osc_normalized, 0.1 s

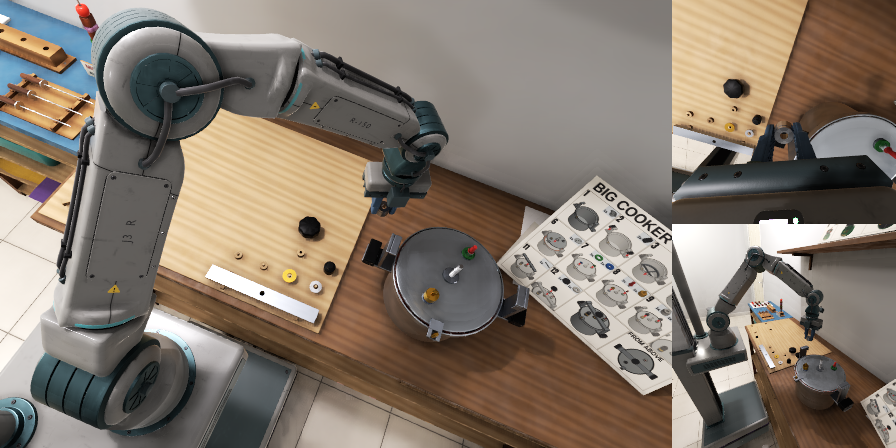R 504 -268 996, 0 1 -100, 40 -91 -1, 25. Base. Camera 100 -247 1626, 46 7 -88, 36 -93 11

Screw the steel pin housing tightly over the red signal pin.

[0.008, -0.110, 0.023, -0.004, -0.009, 0.227, 1.00, 0.000, 0.000, 0.000]
